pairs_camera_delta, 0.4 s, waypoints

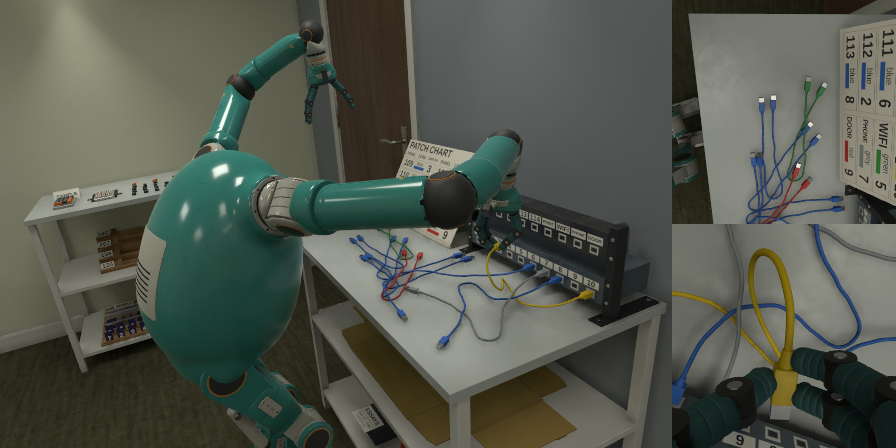R 374 45 1081, 10 89 45, -81 -19 55, 7, tips 0 -12 144, 12 12 146, -12 11 146. L -19 -353 1462, 23 85 47, 92 -35 19, 126, tips 0 75 145, 12 -74 147, -12 -74 147. Base. Camera 1413, -11 -93 -35

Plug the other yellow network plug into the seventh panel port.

R: position x=+64 y=-22 z=+1 rotation rx=+3.0 ry=+20.7 rz=+7.3 grip=-7 thumb thumb_x=+0 thumb_y=+22 thumb_z=-11 index index_x=+0 index_y=-18 index_z=-8 middle middle_x=+0 middle_y=-18 middle_z=-8 | L: position x=+0 y=+0 z=-1 | base forward=+0 left=+0 turn_left=+0.0
